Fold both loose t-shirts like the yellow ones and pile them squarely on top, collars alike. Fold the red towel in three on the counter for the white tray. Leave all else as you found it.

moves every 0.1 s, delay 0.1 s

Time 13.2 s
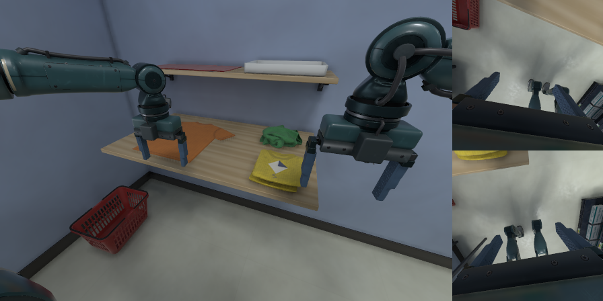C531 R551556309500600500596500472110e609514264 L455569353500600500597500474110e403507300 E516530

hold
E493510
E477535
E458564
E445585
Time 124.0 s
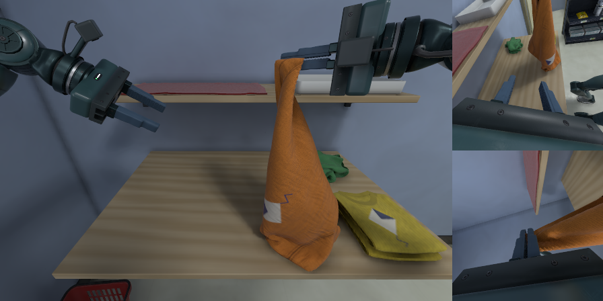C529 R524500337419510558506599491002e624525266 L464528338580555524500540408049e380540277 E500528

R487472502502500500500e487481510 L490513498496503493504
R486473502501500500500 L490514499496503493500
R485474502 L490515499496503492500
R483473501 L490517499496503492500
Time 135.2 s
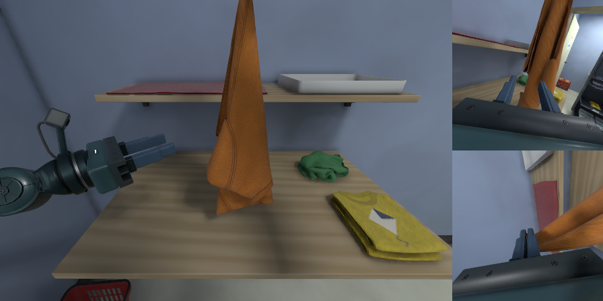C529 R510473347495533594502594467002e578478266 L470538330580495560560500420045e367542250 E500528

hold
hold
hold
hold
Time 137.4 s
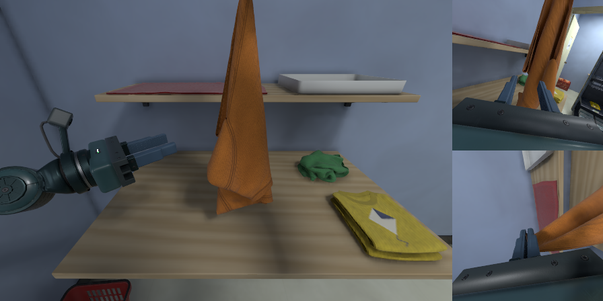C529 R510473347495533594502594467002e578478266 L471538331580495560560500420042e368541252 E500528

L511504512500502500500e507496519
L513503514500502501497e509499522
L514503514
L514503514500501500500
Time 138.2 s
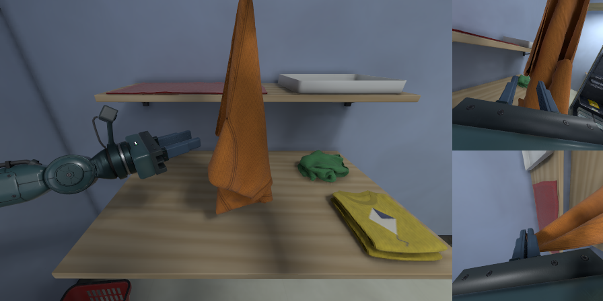C529 R510473347495533594502594467002e578478266 L482540342583495556556500417039e375539268 E500528

L515501512
L516500511
L516499511
L516499511
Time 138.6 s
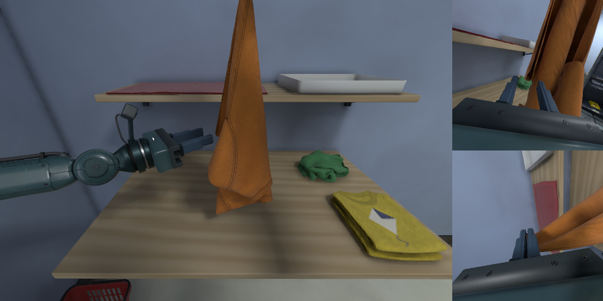C529 R510473347495533594502594467002e578478266 L488541347583495555556500417039e380536276 E500528

L514500510
L513499509
L509499506
L506499504
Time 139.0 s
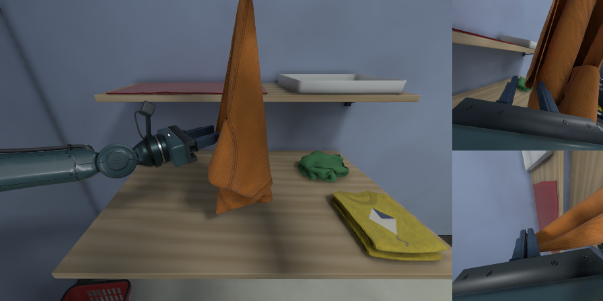C529 R510473347495533594502594467002e578478266 L495540351583495555556500417039e385533282 E500528

L503500502
hold
hold
hold
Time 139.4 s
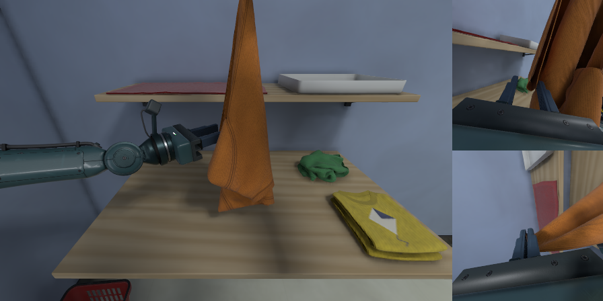C529 R510473347495533594502594467002e578478266 L497540353583495556556500417039e387532284 E500528

hold
hold
hold
hold
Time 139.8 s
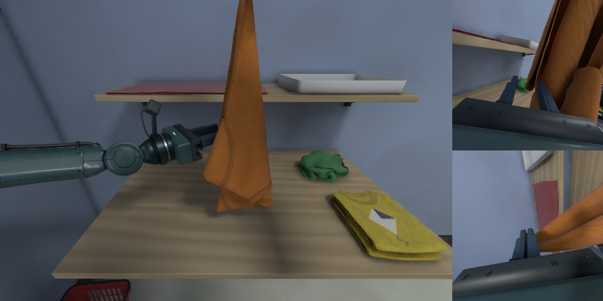C529 R510473347495533594502594467002e578478266 L497540353583495556556500417039e387532284 E500528

hold
hold
hold
hold
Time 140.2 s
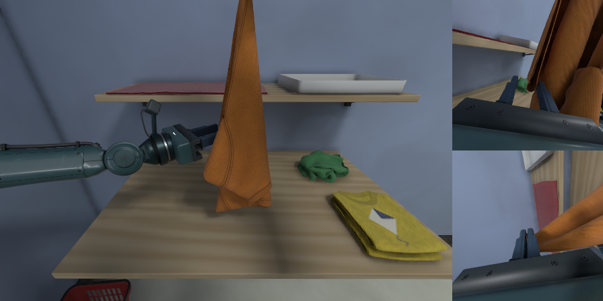C529 R510473347495533594502594467002e578478266 L497540353583495556556500417039e387532284 E500528

hold
hold
hold
hold
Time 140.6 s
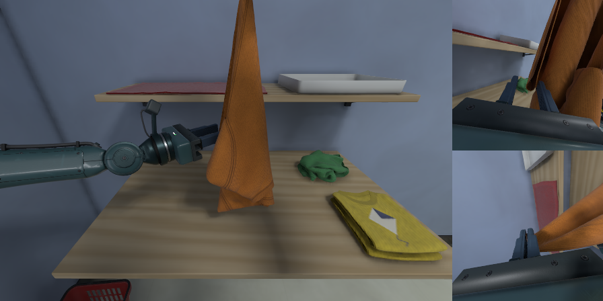C529 R510473347495533594502594467002e578478266 L497540353583495556556500417039e387532284 E500528

hold
hold
hold
hold
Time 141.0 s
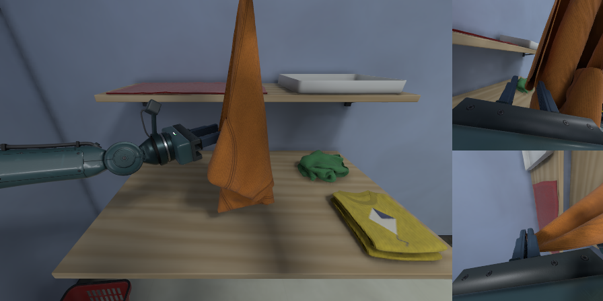C529 R510473347495533594502594467002e578478266 L497540353583495556556500417039e387532284 E500528

hold
hold
hold
hold
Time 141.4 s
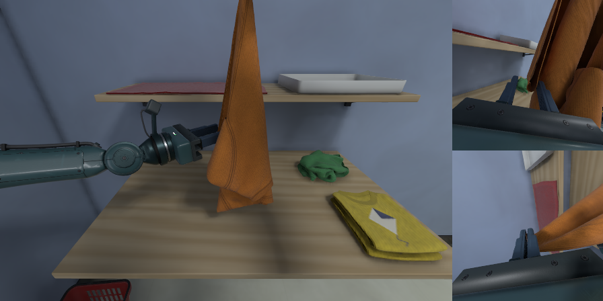C529 R510473347495533594502594467002e578478266 L497540353583495556556500417039e387532284 E500528

hold
hold
hold
hold
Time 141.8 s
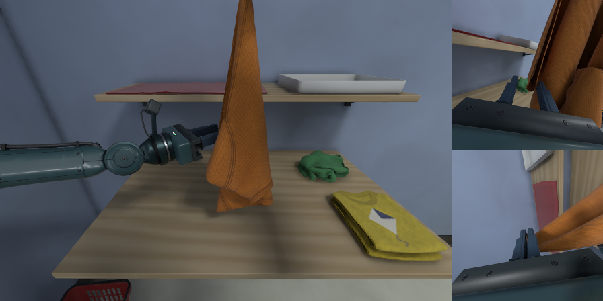C529 R510473347495533594502594467002e578478266 L497540353583495556556500417039e387532284 E500528

hold
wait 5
L503500501500501500497
L506499501500501500494
L506499502
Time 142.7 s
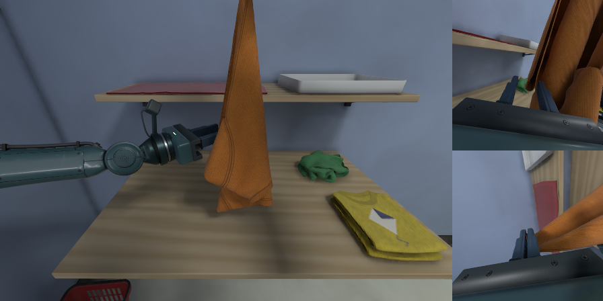C529 R510473347495533594502594467002e578478266 L497540353583495555555500417036e387532284 E500528

L505499501500500500496
L503500501
hold
hold
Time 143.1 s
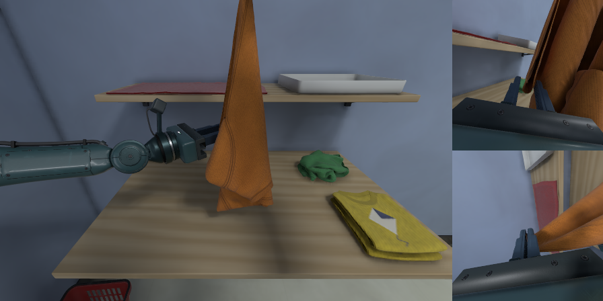C529 R510473347495533594502594467002e578478266 L499540353584495555555500416029e389531286 E500528

L500500500500500500491
hold
L500500500500500500497
L500500500500500500490
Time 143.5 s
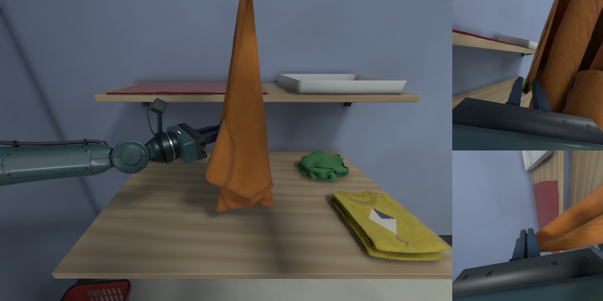C529 R510473347495533594502594467002e578478266 L499540353584495555555500416020e389531286 E500528

hold
L500500500500500500497
hold
L500500500500500500505
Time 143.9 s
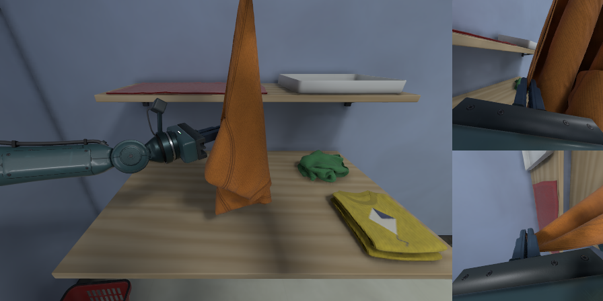C529 R510473347495533594502594467002e578478266 L499540353584495555555500416005e389531286 E500528

hold
hold
L500500500500500500497
hold
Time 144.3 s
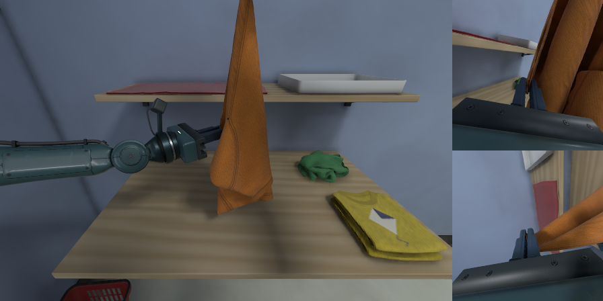C529 R510473347495533594502594467002e578478266 L499540353584495555555500416009e389531286 E500528

hold
L500500500500500500506
hold
hold
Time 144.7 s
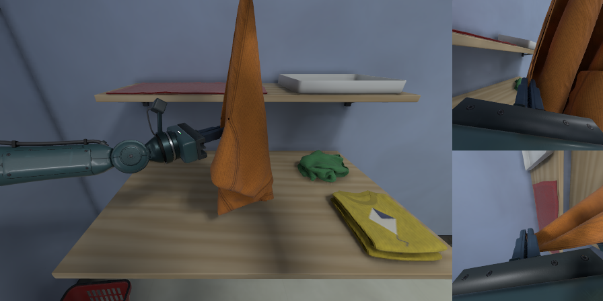C529 R510473347495533594502594467002e578478266 L499540353584495555555500416007e389531286 E500528

L500500500500500500495
hold
hold
hold
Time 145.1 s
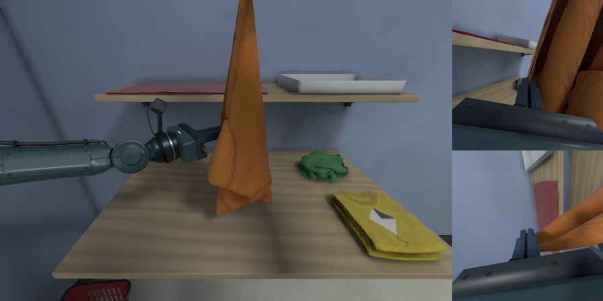C529 R510473347495533594502594467002e578478266 L499540353584495555555500416003e389531286 E500528

hold
hold
L500500500500500500490
hold
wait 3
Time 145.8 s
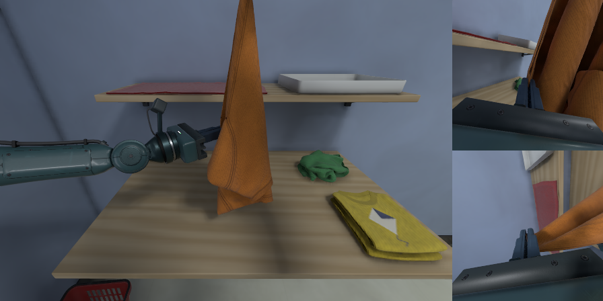C529 R510473347495533594502594467002e578478266 L499540353584495555555500416002e389531286 E500528

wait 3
R502501499499499500500 L497498500499500501500
R504502499499497500500 L493496499498500503500
R506503498498495500500 L488494498497500505500
R507504498497494500500 L484493499496500507500
R508505497497493500500 L481491499494500508500
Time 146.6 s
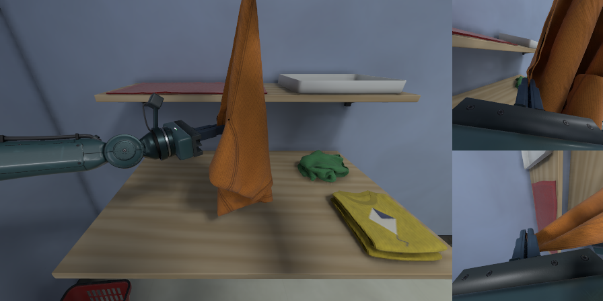C529 R512473347491534594503594466002e581479266 L496538353584500555555500416002e387528283 E500528

R509506497497492500500 L479489498494500509500
R510506496497492500500 L479488496494500510500
R510506496497492500500 L480488496494500510500
R510506496497492499500 L481487497494500509500
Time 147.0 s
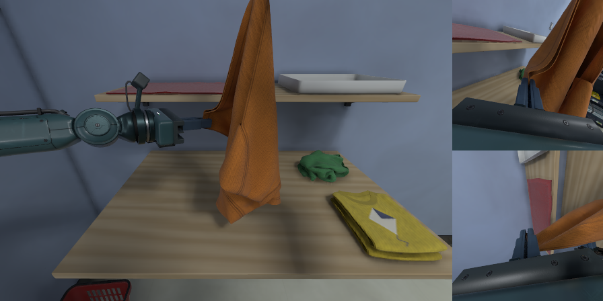C529 R516476346481538590508592463002e589483267 L488534352583515554555500416002e384520275 E500528

R510506496497492499500 L482487497494499509500
R510506496497492499500 L484487496495499509500
R510506495498492500500 L485486496496500509500
R510506496498493500500 L486486496497501510500
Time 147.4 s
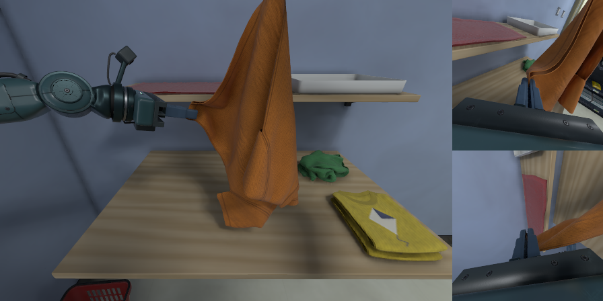C529 R520478344471542586513591460002e596488267 L480528350579531553556500417002e382513269 E500528

R509506496498493499500 L487485495499502511500
R509506495498493499500e514509497 L487485494501503512500
R509507495498493499500e514509497 L487485494502504512500
R509506495498493499500e513510498 L488484493503505513500
